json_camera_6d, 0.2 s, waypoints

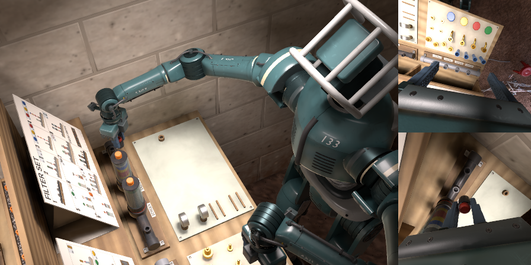R -278 29 1738, 6 63 78, 33 -74 58, 27. L 147 310 1174, 5 62 78, 48 67 -57, 110. Base. Camera 1530, -5 -62 -78
{"right": {"position": [-0.278, 0.029, 1.738], "rotation": [-0.941, -0.227, 0.252, 0.335, -0.744, 0.578], "gripper": 0.027}, "left": {"position": [0.147, 0.310, 1.174], "rotation": [0.875, -0.403, 0.266, 0.481, 0.669, -0.567], "gripper": 0.110}, "base": [0.000, 0.000, 0.000]}

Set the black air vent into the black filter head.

{"right": {"position": [-0.296, 0.073, 1.758], "rotation": [-0.901, -0.305, 0.307, 0.430, -0.718, 0.547], "gripper": 0.024}, "left": {"position": [0.147, 0.309, 1.174], "rotation": [0.875, -0.404, 0.266, 0.481, 0.670, -0.566], "gripper": 0.110}, "base": [0.000, 0.000, 0.000]}
